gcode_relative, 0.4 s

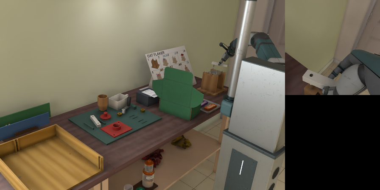R 527 659 1005, -18 45 -87, 95 32 -3, 8, tips 14 30 124, 15 61 125, 6 45 63. Base. Camera -1263 -515 1613, 60 69 -40, 76 -64 5

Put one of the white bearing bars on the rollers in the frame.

G91 G1 X0.2 Y-1.0 Z-2.5 A0.6 B-1.4 C0.5 S0.0
